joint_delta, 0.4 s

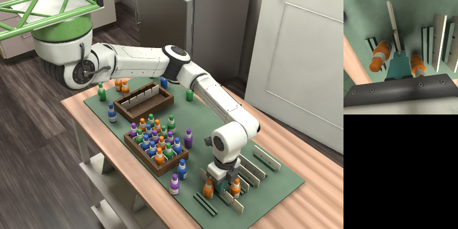R joints -8 67 102 99 -66 -83 -5, 613 -307 54, 0 0 -100, 100 0 0, 2. Torso joints 605. Base. Camera 63 -747 992, 46 58 -67, 78 -62 0

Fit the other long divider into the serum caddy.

R452563457592434446482498 B500500500
